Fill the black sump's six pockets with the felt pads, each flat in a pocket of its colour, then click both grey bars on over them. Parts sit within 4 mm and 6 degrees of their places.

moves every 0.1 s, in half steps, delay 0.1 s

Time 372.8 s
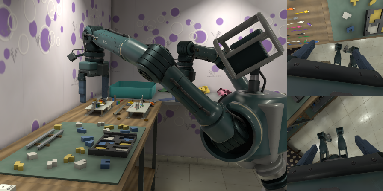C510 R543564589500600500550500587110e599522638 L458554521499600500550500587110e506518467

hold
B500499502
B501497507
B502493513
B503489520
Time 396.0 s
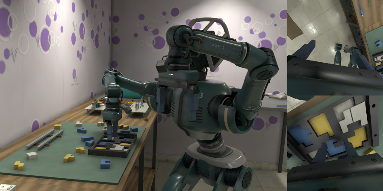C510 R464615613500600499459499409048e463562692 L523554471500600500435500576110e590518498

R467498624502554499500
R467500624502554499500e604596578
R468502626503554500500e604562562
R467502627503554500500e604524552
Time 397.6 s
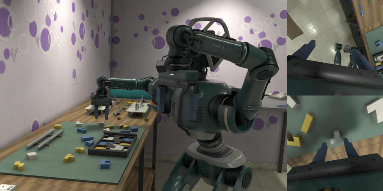C510 R443617701501600501403501523048e514568720 L523554471500600499435500576110e590518498

hold
hold
R499520498498496501500
R499538496498492501500
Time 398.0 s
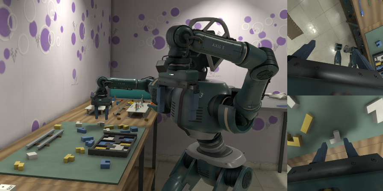C510 R443618701501600501402501521048e514568720 L523554471500600499435500576110e590518498

R497532497498492501500e506512501
R499516498500496500476
R500506500500500500500
hold
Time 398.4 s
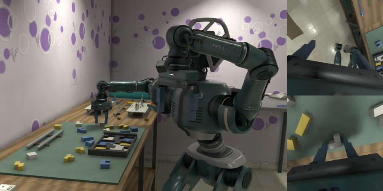C510 R442623701501600500402501518038e515570720 L523554471500600500435500576110e590518498

hold
hold
hold
R500496500
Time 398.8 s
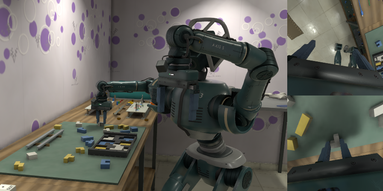C510 R442623701500600500402500518027e515570720 L523554471500600499435500576110e590518498

R500472500
R500448497500496500497
R503458485500480500500
R509482470500458500500e498502501
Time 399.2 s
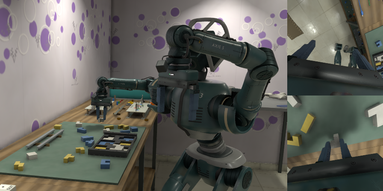C510 R443615699500600500401500512027e514568720 L523554471500600499435500576110e590518498

R514494450500438500500e494508499
R518494437500424500500e489504499
R520494430500418500500e486502499
R520496430500418500500e482502497
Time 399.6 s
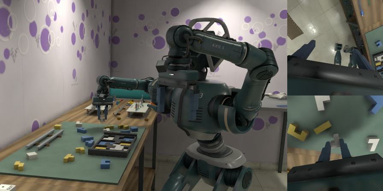C510 R446614686500600500409500459027e512569720 L523554471500600499435500576110e590518498

R520496430500418500500e476502496
R519496428499418498500e469502494
R517498429499418498500e467502494
R519498431500418500500e467502494
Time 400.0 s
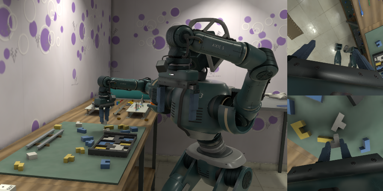C510 R450613671501600500450501414027e506569719 L523554471500600499435500576110e590518498

R519498431498418501500e460500489
R519498431499418498500e454498488
R519498431499418498500e451502483
R519498431500420500500e446500482
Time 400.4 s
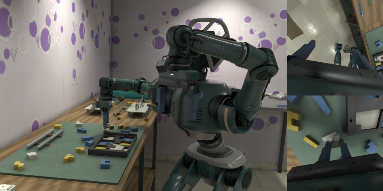C510 R454613656501600500510500400027e496570716 L523554471500600499435500576110e590518498

R519498431500420500500e443498477
R519500431499418498500e441498471
R517500432499418498500e440498467
R517500432499418498500
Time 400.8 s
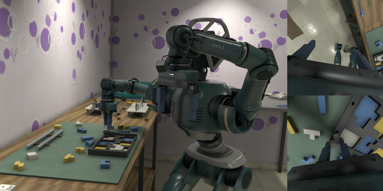C510 R458613640501600501566500425027e483569710 L523554471500600499435500576110e590518498

R515502436498418501500
R513504443498422501500
R510504456499434498500
R506504469499450498500
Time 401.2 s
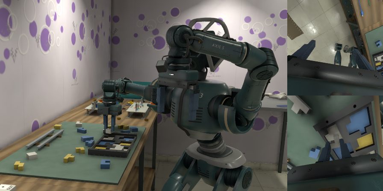C510 R461613628501600501596499473027e471568701 L523554471500600499435500576110e590518498

R503508485500474500500
R502512496500492500500
R500510500
hold
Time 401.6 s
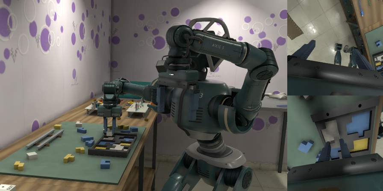C510 R461615626502600501599499485027e470568700 L523554471500600499435500576110e590518498

hold
hold
R500502500498500501500
R498504501497500503500
R498506501
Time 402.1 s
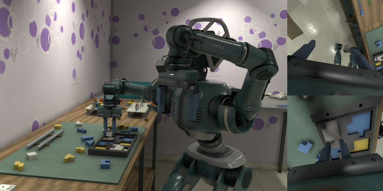C510 R461616626501600500599499484027e471568700 L523554471500600499435500576110e590518498

R498508501
R499510498
R499510498
R500512500
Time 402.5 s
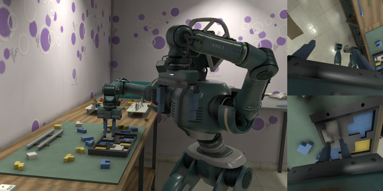C510 R461618626500600500599499484027e471568700 L523554471500600499435500576110e590518498

R500512500
R500512500
R500510497
R500506497
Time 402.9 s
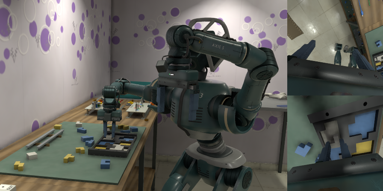C510 R461620626501600500599499484027e471568700 L523554471500600499435500576110e590518498

R500506497
hold
R500504500
hold
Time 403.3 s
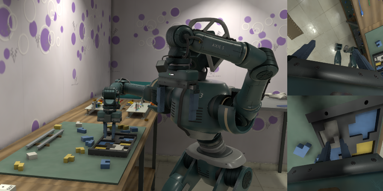C510 R461621626500600500599500484027e470568700 L523554471500600499435500576110e590518498

hold
hold
R500500500500500500512
hold
hold
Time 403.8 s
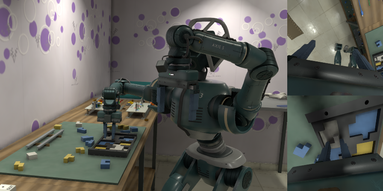C510 R461621626500600500599500484036e470568700 L523554471500600499435500576110e590518498

hold
R500492500
R500474500
R499466506500490500528
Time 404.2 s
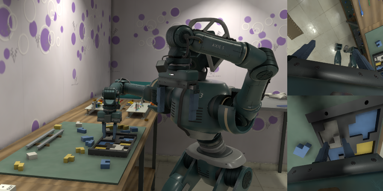C510 R461620626501600500599499484039e470568700 L523554471500600499435500576110e590518498

R498476517500470500500
R495488532500450500500
R493492549500434500500
R492492560500424500500e557508542 Le500500500
